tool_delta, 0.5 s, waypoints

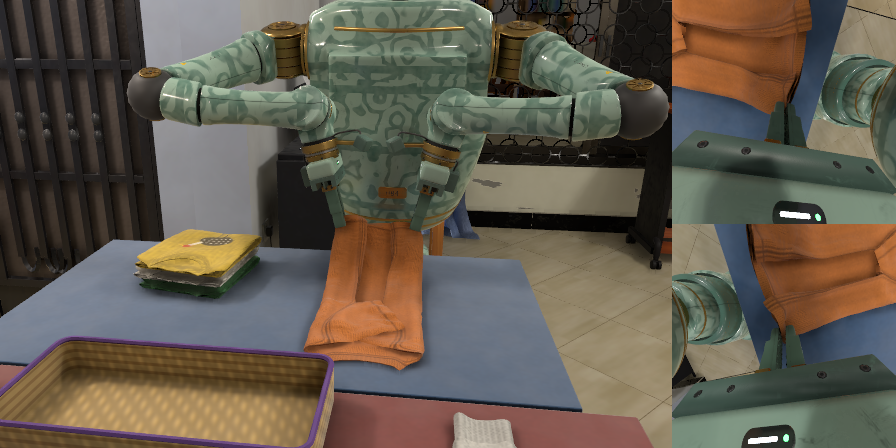R 7 344 1035, 25 96 -9, -15 -5 -99, 7. L 150 347 1021, -26 96 0, 15 4 99, 3. Base. Camera 437, 0 32 95, 100 0 0

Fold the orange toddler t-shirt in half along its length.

R513516454505500502501 L512484454495500498501 B500500500
